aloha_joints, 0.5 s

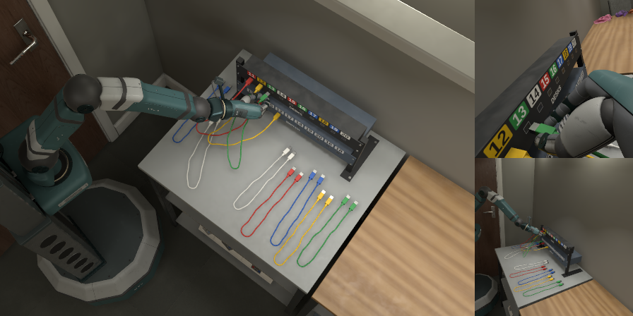R joints 28 32 102 -19 71, 703 -297 1011, 84 20 -51, 23 -97 -1, 3, tips 16 33 124, 16 59 126, 7 45 62. Torso joints 573. Base. Camera 111 -866 2480, 25 29 -92, 75 -67 -1
[0.485, 0.559, 1.773, -0.336, 1.233, 0.03, 0.016, 0.033, 0.124, 0.016, 0.059, 0.126, 0.007, 0.045, 0.062, 0.573, 0.000, 0.000, 0.000]

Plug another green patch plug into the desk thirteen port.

[0.485, 0.559, 1.774, -0.337, 1.233, 0.00, 0.017, 0.040, 0.122, 0.017, 0.051, 0.123, 0.007, 0.045, 0.063, 0.573, 0.000, 0.000, 0.001]
